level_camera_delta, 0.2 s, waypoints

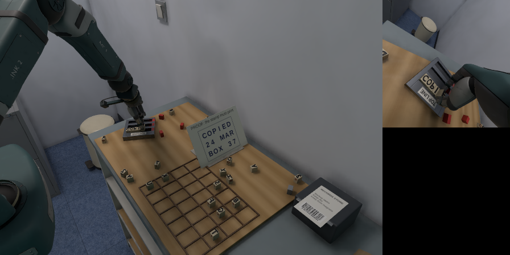R -229 598 875, 21 96 -18, -6 20 98, 8, tips 15 29 124, 16 61 126, 6 44 72. Base. Camera 655, -4 58 81, 100 6 0

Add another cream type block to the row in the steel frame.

R499501502500500501492t500503499i500497499m500500500 B500500500
